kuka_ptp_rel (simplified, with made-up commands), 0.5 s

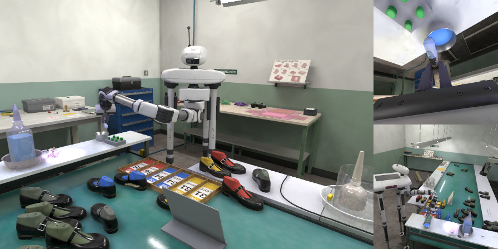R joints 28 99 76 87 59 77 -141, 286 -571 983, -53 -22 -82, 38 -92 0, 14. Torso joints 528. Base. Camera 1774 -180 1326, -97 8 -24, 8 100 2

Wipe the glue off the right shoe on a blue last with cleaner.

PTP_REL {A1 5.09, A2 -2.06, A3 2.49, A4 -4.06, A5 1.19, A6 -2.71, A7 1.74}
GRIP(0.0)
